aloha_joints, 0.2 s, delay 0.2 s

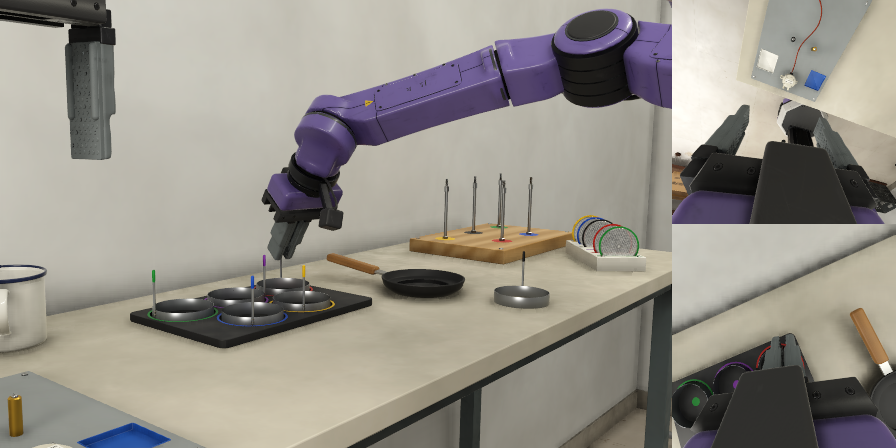R joints 104 16 48 50 82 56 -139, 772 -236 64, 55 -17 -82, -29 -96 0, 8. L joints 157 51 32 98 -21 -107 67, 480 338 234, 0 0 -100, 12 -99 0, 94. Torso joints 655. Camera 55 592 250, 59 -79 -14, -80 -60 1
[2.740, 0.892, 0.553, 1.713, -0.360, -1.863, 1.161, 1.00, 1.822, 0.280, 0.833, 0.878, 1.429, 0.973, -2.428, 0.08, 0.655]

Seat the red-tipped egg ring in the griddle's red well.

[2.742, 0.893, 0.553, 1.714, -0.360, -1.864, 1.162, 1.00, 1.839, 0.289, 0.829, 0.906, 1.423, 0.976, -2.415, 0.32, 0.655]
